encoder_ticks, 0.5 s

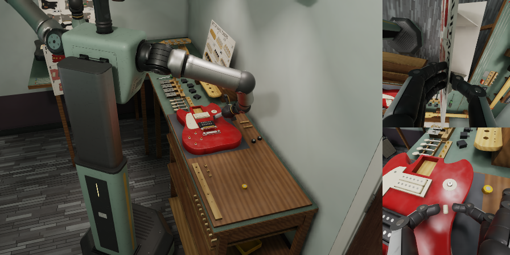R joints 46 74 -90 82 -12 31 137, 506 -390 62, 41 64 -65, 84 -54 0, 20, tips 0 -20 129, 23 103 129, 0 18 130, -23 102 129. L joints 158 63 -147 118 -84 22 -3, 434 413 401, 5 5 -100, 72 69 8, 0, tips 0 9 144, 23 -6 146, 0 -6 146, -23 -6 145. Torso joints 868. Base. Camera -1059 -747 1122, 77 26 -59, 33 -94 2
2575,2887,1019,2983,1912,2405,3608,20,0,-20,129,23,103,129,0,18,130,-23,102,129,3841,2759,380,3394,1091,2294,2014,0,0,9,144,23,-6,146,0,-6,146,-23,-6,145,868,0,0,2048

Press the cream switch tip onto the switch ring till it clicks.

2571,2881,1019,2975,1915,2407,3606,20,0,-20,129,23,103,129,0,18,130,-23,102,129,3842,2759,381,3395,1090,2293,2015,0,0,-13,131,23,9,138,0,7,139,-23,7,138,868,0,0,2048
